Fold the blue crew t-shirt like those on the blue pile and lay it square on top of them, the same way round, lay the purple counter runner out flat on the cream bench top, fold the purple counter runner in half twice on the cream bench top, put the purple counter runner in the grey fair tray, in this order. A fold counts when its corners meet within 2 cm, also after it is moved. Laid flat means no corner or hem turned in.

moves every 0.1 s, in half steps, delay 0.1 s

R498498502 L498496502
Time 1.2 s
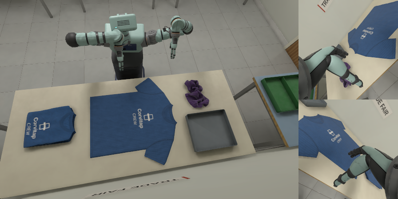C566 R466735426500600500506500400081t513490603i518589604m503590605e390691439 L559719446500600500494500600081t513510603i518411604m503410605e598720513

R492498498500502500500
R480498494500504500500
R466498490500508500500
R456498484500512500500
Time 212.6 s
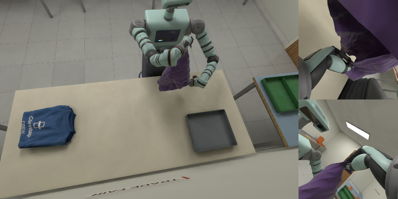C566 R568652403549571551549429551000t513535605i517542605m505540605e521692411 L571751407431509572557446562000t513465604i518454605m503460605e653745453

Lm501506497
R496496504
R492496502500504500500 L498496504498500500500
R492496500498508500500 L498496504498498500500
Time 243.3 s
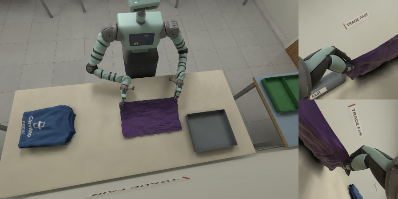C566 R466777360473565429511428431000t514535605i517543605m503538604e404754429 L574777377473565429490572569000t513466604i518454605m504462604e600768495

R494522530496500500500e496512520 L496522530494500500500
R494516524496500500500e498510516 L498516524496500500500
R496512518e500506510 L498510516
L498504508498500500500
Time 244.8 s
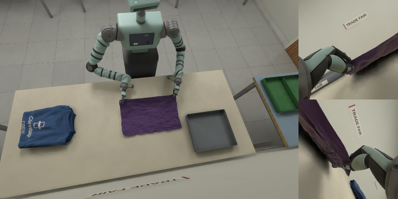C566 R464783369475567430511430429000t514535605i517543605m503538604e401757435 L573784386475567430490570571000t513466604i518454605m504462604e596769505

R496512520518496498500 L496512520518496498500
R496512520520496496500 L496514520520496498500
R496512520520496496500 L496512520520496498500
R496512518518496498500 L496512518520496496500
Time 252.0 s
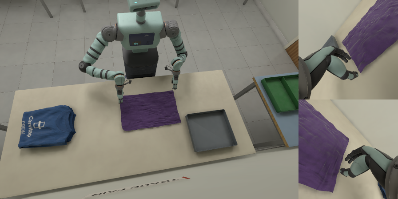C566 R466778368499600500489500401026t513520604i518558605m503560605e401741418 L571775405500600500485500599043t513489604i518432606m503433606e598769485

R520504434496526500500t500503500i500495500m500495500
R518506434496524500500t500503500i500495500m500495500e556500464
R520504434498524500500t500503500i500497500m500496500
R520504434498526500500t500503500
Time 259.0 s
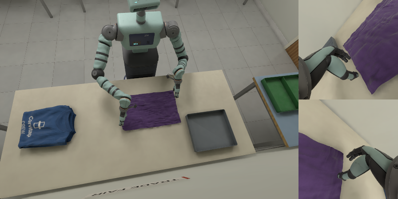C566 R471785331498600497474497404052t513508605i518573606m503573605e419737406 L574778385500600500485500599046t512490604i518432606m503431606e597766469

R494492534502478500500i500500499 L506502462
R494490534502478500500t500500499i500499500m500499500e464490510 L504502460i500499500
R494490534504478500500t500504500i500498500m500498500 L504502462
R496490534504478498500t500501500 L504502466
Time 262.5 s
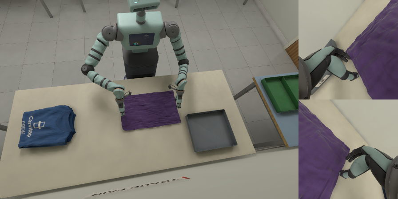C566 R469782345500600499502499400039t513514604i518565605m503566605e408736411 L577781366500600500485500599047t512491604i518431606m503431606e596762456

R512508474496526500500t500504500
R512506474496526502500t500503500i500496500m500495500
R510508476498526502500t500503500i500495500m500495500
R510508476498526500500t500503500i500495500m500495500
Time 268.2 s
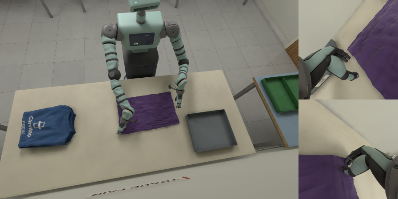C566 R467797311495600493444491417006t514531601i518547603m503552603e457730400 L577781366500600500485500599047t512491604i518431606m503431606e596762456

R496498506508500494500t499489504i500509503m500505502e540480500
R494496508506500496500t498485504
Rt498484503m500507502
R498500508t498486502i500505501
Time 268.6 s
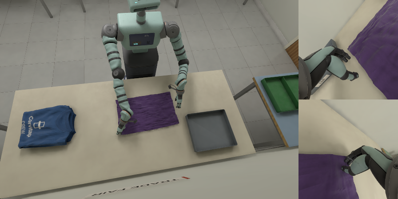C566 R467796311498600497444497417016t513526604i518554605m503556605e463727400 L578781366500600500485500599047t512491604i518431606m503431606e596762456

Rt499488502i500505501m500503501
Rt499489501i500504500
Rt499491501i500501500m500499500
Ri500499500
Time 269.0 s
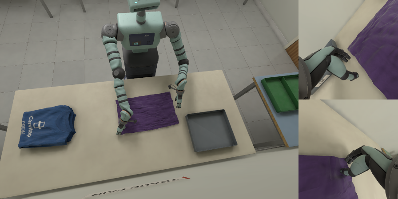C566 R467796311498600497444497417026t512520605i518558606m503559606e463726400 L577781366500600500485500599047t512491604i518431606m503431606e596762456

Rt500494501m500498499
Rt500495501
Rt500496501
Rt500497501
hold
Rt501498500
Rt501498500
Rt501499499
Rt501499500
Rt501500500
hold
Rt501501500
hold
Rt502502500
hold
Rt502503500i500499499
hold
Rt502503500
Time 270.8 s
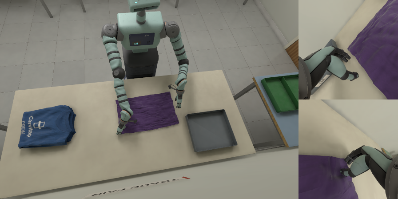C566 R467796311498600498444497417024t512520604i518556605m503557605e463727400 L578781366500600500485500599047t512491604i518431606m503431606e596762456

Rt502503500
Rt502503500
hold
hold
hold
Rt502502500
hold
hold
hold
hold
Rt501501500
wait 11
Rt501500500
hold
Rt501500500
Rt500500501
hold
hold
Rt500500499
Rt500500499
hold
hold
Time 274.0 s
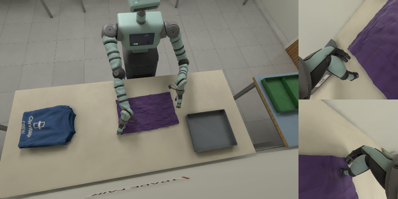C566 R467796311498600497444497417021t513522604i518556605m503557605e463727400 L578781366500600500485500599047t512491604i518431606m503431606e596762456

hold
hold
Rt500500501
hold
hold
hold
Rt500499500
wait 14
Rt501499500
hold
hold
hold
hold
hold
hold
hold
hold
Rt500499501
hold
hold
hold
hold
hold
hold
hold
hold
hold
hold
hold
hold
Rt500498500
hold
hold
hold
hold
hold
hold
Rt500499500
hold
hold
hold
hold
hold
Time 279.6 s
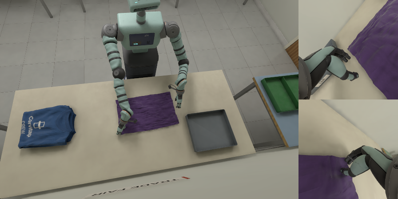C566 R467796311498600497444497417022t513522604i518556605m503557605e463727400 L578781366500600500485500599047t512491604i518431606m503431606e596762456

hold
hold
hold
Rt500499501
hold
hold
hold
hold
hold
hold
hold
hold
Rt499499500
hold
hold
hold
hold
hold
hold
hold
hold
Rt500498500
hold
hold
Rt500499501
hold
hold
hold
hold
hold
hold
Rt500498500
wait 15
R498494504498500502500e454516496
R498482506494500504500e416524491 L496498500
R496470512490500506500t500501500 L494496500500498500500
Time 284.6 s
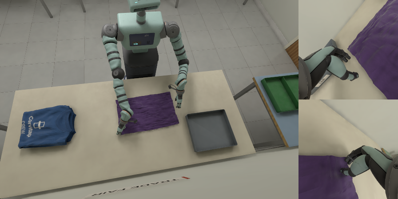C566 R467795311498600497444496417023t513521605i518556605m503557605e459728399 L578781366500600500485500599047t512491604i518431606m503431606e596762456

R496456512488498506500t501500500i500502500m500501500
R498460518492492504500t500500499 L496496504
R498468524496486504500t500498500i500503500m500502500 L496498502
R496478530500480502500m500502500 L496498500
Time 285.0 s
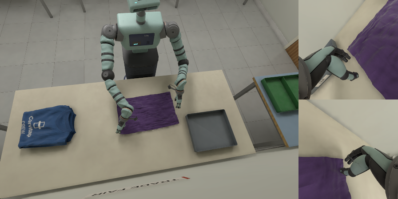C566 R467788313493599489446488416024t513521604i518557605m503557605e441731399 L577781366500600500484500599047t512491604i518431606m503431606e595762456

R496486534502478500500t500497500i500503500m500503500 L496496500
R496490534502478498500 L494496500500498500500
R496492534502476498500t500497500i500502500m500503500 L492496500
R496492536504476498500 L494498500
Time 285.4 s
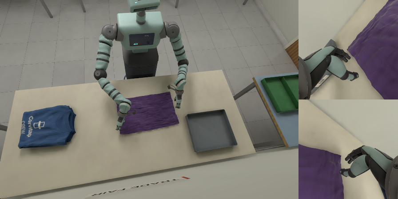C566 R466785319494599488460487409029t513518604i518561605m503560605e427732401 L576781366500600500484500599047t512491604i518431606m503431606e594762455

R496490536504476500500t500497500i500503500m500503500 L494498500
R496490536502476500500 L494498502500498500500
R496490534502478498500t500497500i500503500m500502500 L494498502
R496490534504478498500m500502500e462486512 L494496500
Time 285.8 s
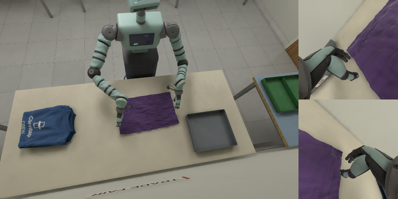C566 R465784328497599489480489403036t513515604i518564605m503564605e414732405 L574781365500600500483500598047t512491604i518431606m503431606e593762454

R496490534504478500500t500497500i500502500m500503500e464484510 L494496500
R494490534502478500500 L496498500
R494492534502476498500t500498500i500502500m500502500 L496498500500498500500
R496490534504476498500t500498500i500502500m500502500 L496496500
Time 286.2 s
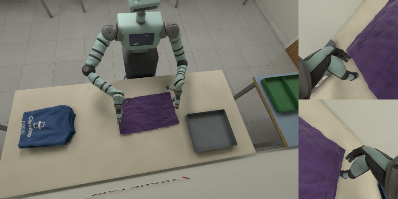C566 R464782335499600491497491400041t512512604i518566605m503566605e405729408 L573781365500600500482500598047t512491604i518431606m503431606e592763454

R496490534504478500500t500498500i500503500m500502500 L496496502
R496490530502480500500t500498500m500502500 L496496502
R498492526502482500500t500498500i500502500m500502500
R498494520502488500500 L498498502
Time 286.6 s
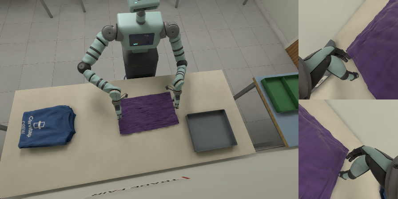C566 R463781342501600492513492401046t512510604i518569605m503569605e399726411 L572781365500600500482500598047t512491604i518431606m503431606e592763453

R498494514502492500500
hold
hold
hold
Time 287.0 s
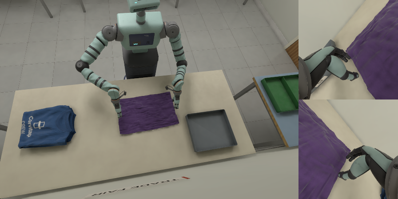C566 R463780344501600493519493402047t512510604i518569605m503570605e398726412 L572781365500600500482500598047t512491604i518431606m503431606e592763453

R500504500 L498502500
R500510500 L498510500498498500500
R500516498502498500500 L498516502
R500520498 L498520502498498498500
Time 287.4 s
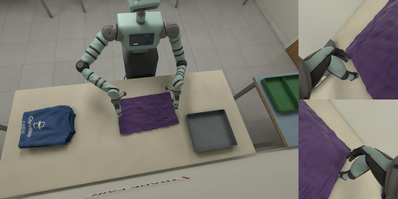C566 R463783343501600494519494402047t512509604i518569605m503570605e398727412 L572783364500600499481500598047t512491604i518431606m503431606e591763454

R502524498502498500500 L496522500
R500524498 L496522500498500500500
R500522496502500500500 L496522500498498500500
R502522496502500500500 L496520502498498500500
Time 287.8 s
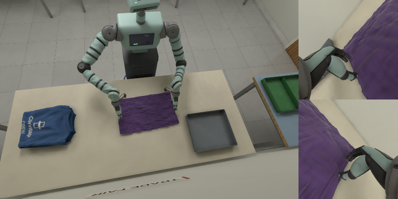C566 R463789342501600496520496402047t512509604i518569605m503570605e400730412 L571789364501600498480502598047t512491604i518431606m503431606e590765455

R500518498502498500500 L498516502
R500512500 L498512502498500500500
R500508502 L498510502
R500508502 L500508502
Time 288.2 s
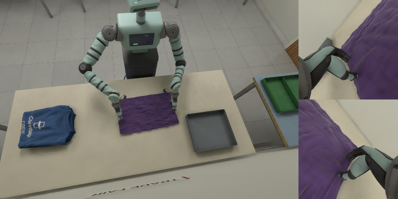C566 R463792341501600497521497402047t512509604i518569605m503570605e401731412 L570792364501600497480503598047t512491604i518431606m503431606e590765456

R500508502 L502506502
R500506502 L502506502
R500506502 L500508500
R500506502 L500506500
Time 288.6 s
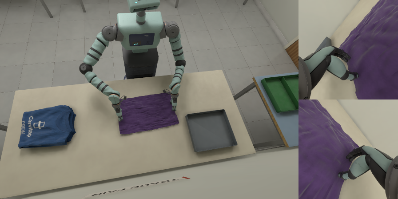C566 R463795342501600497521497402047t512509604i518569605m503570605e402733412 L570795364501600497480503598047t512491604i518431606m503431606e590766457

R500506502 L500506502
R500506502 L500506504
hold
Rt501500500 L500502502
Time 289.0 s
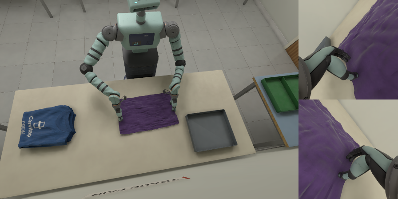C566 R463796342501600497521497402047t512510604i518569605m503570605e402733412 L570796364501600497480503598047t512490604i518431606m503431606e590766457

hold
hold
Rt501503500i500498500m500499500 Lt500497501i500502500m500501500
Rt501509500i500494500m500497500 Lt501492500i500505500m500503500
Rt501515499i500491500m500495500 Lt501487499i500508499m500505499
